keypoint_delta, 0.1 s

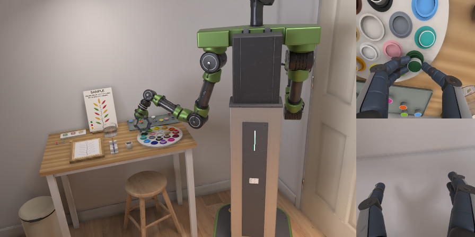R 703 590 2180, 20 13 97, 3 -99 12, 126, tips 0 -75 146, 12 74 147, -12 74 147. L -292 899 1921, 0 100 0, -94 0 -33, 22, tips 0 19 145, 12 -19 146, -12 -20 147. Base. Camera 1746, -3 40 92, 100 7 0

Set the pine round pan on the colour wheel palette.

R500500500t500500500i500500500m500500500 L500503499514500506486500496t500495498i500504499m500506498 B500500500
